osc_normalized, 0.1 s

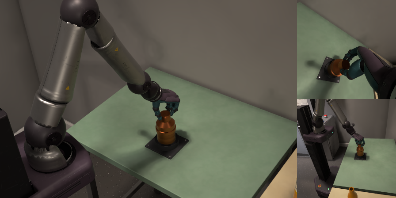R 507 -5 146, 0 0 -100, 100 -1 0, 29, tips 17 23 124, 24 67 125, 7 67 125, -10 43 56, -22 42 51. Base. Camera -317 -951 1183, 49 62 -61, 75 -66 -7

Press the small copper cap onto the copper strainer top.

[-0.001, -0.002, 0.007, 0.000, 0.000, 0.000, 0.70, -0.009, -0.097, 0.053, 0.008, 0.050, 0.022, 0.001, 0.047, 0.025, 0.000, 0.000, 0.000, 0.000, 0.000, 0.000, 0.000, 0.000, 0.000]
